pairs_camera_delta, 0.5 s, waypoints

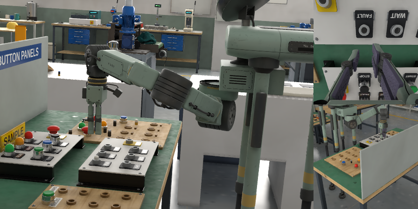R -205 78 1651, -5 98 20, -12 19 -97, 26. Base. Camera 532, 6 -98 -20

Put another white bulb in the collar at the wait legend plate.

position x=-28 y=-41 z=+191 rotation rx=+0.4 ry=-0.1 rz=+0.3 | base forward=+0 left=+0 turn_left=+0.0
